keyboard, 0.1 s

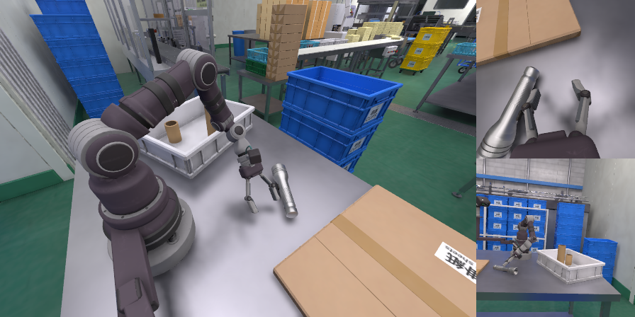R 67 366 273, 39 71 -59, -84 0 -55, 58. Camera 1197, 0 64 77, 100 0 0

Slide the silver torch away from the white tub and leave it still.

> d3 r10 w3 i1 e3 l1 z10
